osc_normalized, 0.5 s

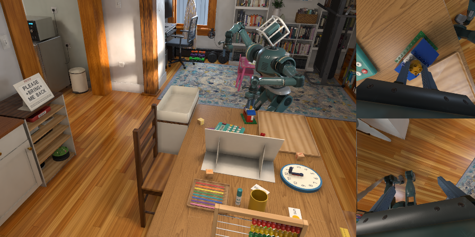R 320 -266 1054, 0 0 -100, 0 -100 0, 110. L 439 367 854, 0 0 -100, -98 -18 0, 31. Base. Camera 1589 1885 1768, -30 -82 -49, -94 34 1

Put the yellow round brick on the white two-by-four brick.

[0.000, 0.000, 0.000, 0.000, 0.000, 0.000, -1.00, 0.001, -0.001, -0.090, 0.006, 0.008, -0.001, 0.64, 0.000, 0.000, 0.000]
